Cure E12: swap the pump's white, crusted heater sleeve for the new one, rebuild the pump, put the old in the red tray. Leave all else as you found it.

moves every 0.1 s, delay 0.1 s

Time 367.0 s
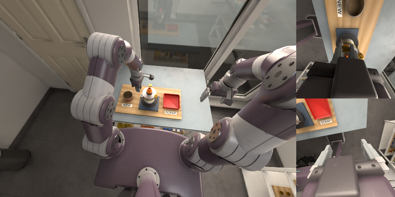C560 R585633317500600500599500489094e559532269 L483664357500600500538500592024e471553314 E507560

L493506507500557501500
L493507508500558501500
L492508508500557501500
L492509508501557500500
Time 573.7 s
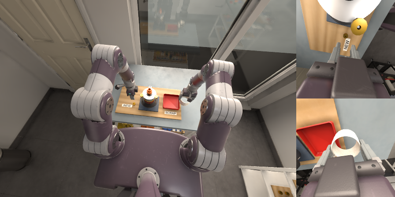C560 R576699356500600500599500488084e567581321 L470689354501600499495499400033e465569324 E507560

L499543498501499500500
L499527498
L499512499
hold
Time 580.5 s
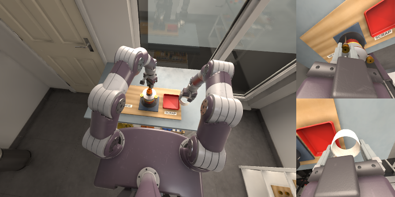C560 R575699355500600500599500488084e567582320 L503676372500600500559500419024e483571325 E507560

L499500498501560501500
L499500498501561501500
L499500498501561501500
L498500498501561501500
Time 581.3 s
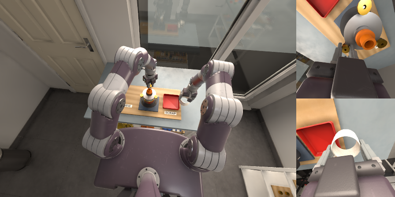C560 R575699355500600500599500488084e567582320 L503677371500600499411500454024e482571324 E507560

L499500499501557500510
L499500499500537500509
hold
L499499499501502500500
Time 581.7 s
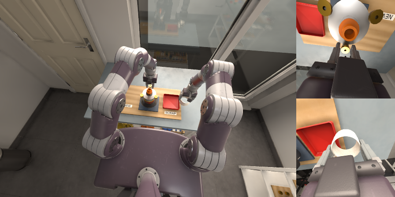C560 R575699355500600500599500488084e567582320 L503677371500600499402500518033e483571325 E507560

L499499499501496500500
L499499499500476500500
L499499499500454499500
L500499499500443499500
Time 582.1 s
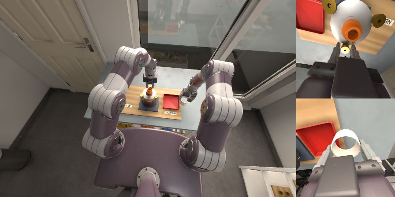C560 R575699356500600500599500488084e567582320 L503677371500600500400500496033e483571325 E507560

L500498499500441500500
L499498499500440500500
L499499499500440499500
L499499499500440499500
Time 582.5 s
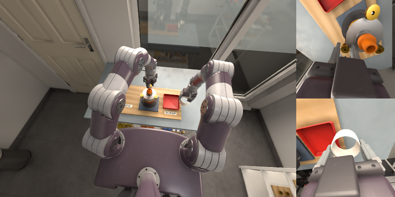C560 R575699355500600500599500488084e567582320 L503677371500600500437500423033e483571324 E507560

L499499499499440499500
L499499499499440499500
L499500499499440500500
L499499499500440500500
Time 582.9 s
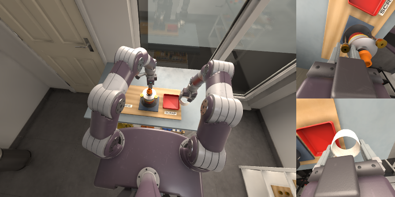C560 R575699355500600500599500488084e567582320 L503677372500600500517500401033e482571325 E507560

L500499499500440500500
L500499499500441499500
L499499499500441499500
L499499499500440499500
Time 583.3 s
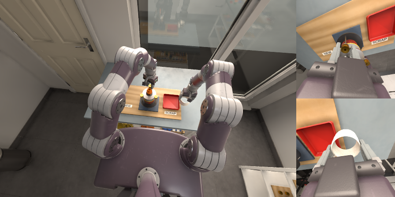C560 R575699355500600500599500488084e567582320 L503677372500600500585500448033e483571325 E507560

L499499499500440499500
L499499499499440499500
L499499498499440499500
L499499499500440500500
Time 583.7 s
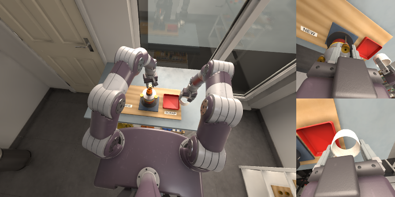C560 R575699355500600500599500488084e567582320 L503677372500600500595500531033e483571325 E507560

L499499499500441500500
L499499499500441499500
L499499499500444499467
L499499499500463500500
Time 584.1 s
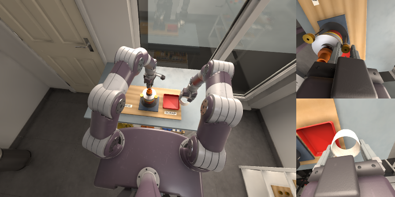C560 R575699355500600500599500488084e567582320 L503677372500600500540500592028e483571325 E507560

hold
L499499498500498500500
L499499498500504500500
L499499498500524500500
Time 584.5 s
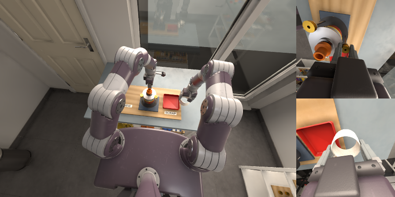C560 R575699355500600500599500488084e567582320 L503677372500600500518500598025e483571324 E507560

L499499498500546500500
L499499498500557500500
L499499498500559501500
L499499498501560501500
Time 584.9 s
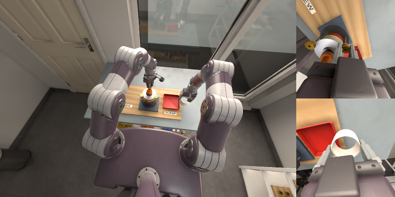C560 R575699355500600500599500488084e567582320 L503677371500600500573500568025e482571324 E507560

L499499498501560501500
L499499498500560501500
L499499498500560501500
L499499498500560501500
